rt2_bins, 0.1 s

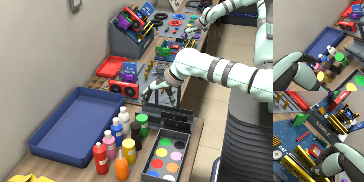R 487 -427 50, 4 3 -100, 100 -3 4, 1, tips 13 32 104, 16 45 106, 4 45 105. L 424 407 234, -6 0 -100, -100 -1 6, 81, tips 13 10 103, 18 -89 104, 3 -90 105. Base. Camera 216 1151 841, 30 -76 -58, -94 -34 -4

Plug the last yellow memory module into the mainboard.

0 128 127 127 128 128 128 255 128 128 128 128 128 128 128 128 128 128 128 128 128 128 128 0 128 128 128 128 128 128 128 128 128 128 128 128
